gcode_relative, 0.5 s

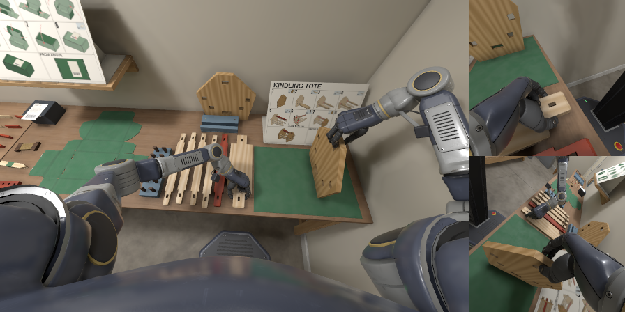R 447 -330 1128, 1 -9 -100, -1 100 -9, 12, tips 16 32 124, 25 59 125, 7 59 125, -10 42 56, -22 42 51. L 314 -3 874, -47 0 -88, 1 100 0, 29, tips 16 -16 124, 15 -75 125, 6 -44 73, -10 -40 65, -21 -39 59. Base. Head 4 60. Camera 98 5 1604, 50 3 -87, 6 -100 0

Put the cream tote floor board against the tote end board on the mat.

T1 G91 G1 X0.2 Y0.3 Z-0.2 A0.0 B0.0 C0.0 S0.5
T2 G91 G1 X-6.6 Y-16.4 Z14.5 A-0.1 B2.3 C3.3 S13.0
T2 M100 (thumb) 1.8 -11.0 -3.7
T2 M100 (index) 2.7 10.7 -4.6
T2 M100 (middle) 0.0 -0.1 -4.1
T2 M100 (ring) 0.1 0.1 -4.0
T2 M100 (little) 1.0 -1.0 -2.4
